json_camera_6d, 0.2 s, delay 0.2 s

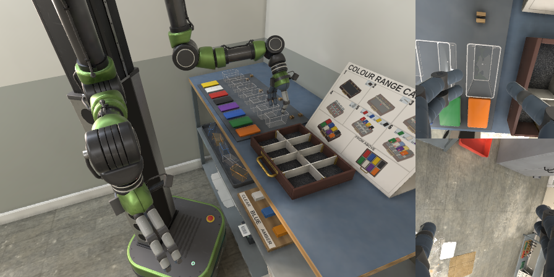R -100 222 499, 40 91 13, 45 -7 -89, 126, tips 0 -75 146, 12 74 147, -12 74 147. L 298 -139 1029, 9 79 60, 30 56 -77, 57, tips 0 38 145, 12 -36 147, -12 -36 146. Base. Camera 643, -9 -79 -60
{"right": {"position": [-0.100, 0.222, 0.499], "rotation": [0.801, -0.413, 0.433, 0.446, -0.070, -0.892], "gripper": 0.126, "thumb": [0.000, -0.075, 0.146], "index": [0.012, 0.074, 0.147], "middle": [-0.012, 0.074, 0.147]}, "left": {"position": [0.298, -0.139, 1.029], "rotation": [0.949, -0.249, 0.192, 0.302, 0.555, -0.775], "gripper": 0.057, "thumb": [0.000, 0.038, 0.145], "index": [0.012, -0.036, 0.147], "middle": [-0.012, -0.036, 0.146]}, "base": [0.000, 0.000, 0.000]}

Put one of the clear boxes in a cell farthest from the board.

{"right": {"position": [-0.099, 0.222, 0.499], "rotation": [0.801, -0.413, 0.433, 0.447, -0.070, -0.892], "gripper": 0.126, "thumb": [0.000, -0.075, 0.146], "index": [0.012, 0.074, 0.147], "middle": [-0.012, 0.074, 0.147]}, "left": {"position": [0.298, -0.136, 1.036], "rotation": [0.949, -0.249, 0.193, 0.303, 0.557, -0.773], "gripper": 0.057, "thumb": [0.000, 0.038, 0.145], "index": [0.012, -0.037, 0.147], "middle": [-0.012, -0.036, 0.146]}, "base": [0.000, 0.000, 0.000]}
